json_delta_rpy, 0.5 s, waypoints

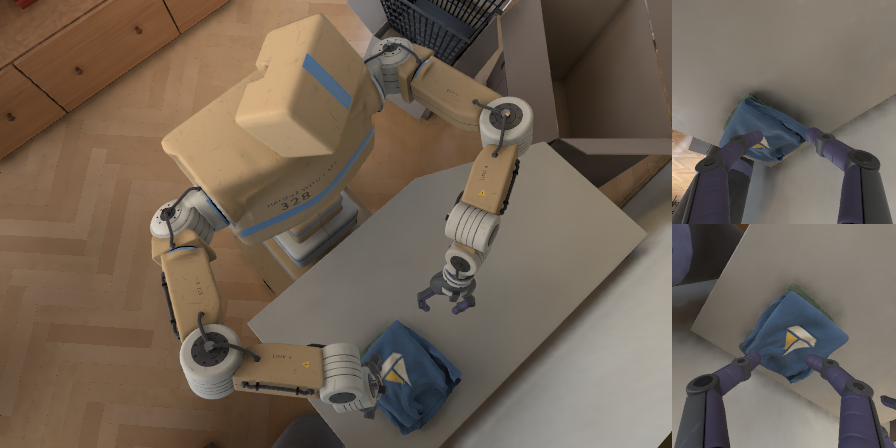R 517 -184 909, 18 16 -97, -66 75 1, 50, tips 0 -35 145, 0 32 146. L 493 39 900, 24 -26 -93, 72 70 -1, 49, tips 0 34 146, 0 -32 146. Base. Camera 419 -196 1941, -22 17 -96, 65 76 -2

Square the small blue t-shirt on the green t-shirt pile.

{"right": {"position": {"x": 40.8, "y": 62.0, "z": -25.3}, "rotation": {"roll": 4.9, "pitch": -5.5, "yaw": 10.0}, "grip": 0.28, "thumb": {"thumb_x": 0.0, "thumb_y": 5.2, "thumb_z": 0.2}, "index": {"index_x": 0.0, "index_y": -8.0, "index_z": -0.2}}, "left": {"position": {"x": 44.0, "y": 3.2, "z": -28.1}, "rotation": {"roll": -6.7, "pitch": -6.7, "yaw": -6.4}, "grip": 0.25, "thumb": {"thumb_x": 0.0, "thumb_y": -6.4, "thumb_z": -0.7}, "index": {"index_x": 0.0, "index_y": 9.2, "index_z": -0.5}}, "base": {"forward": 0.0, "left": -0.2, "turn_left": 0.0}}
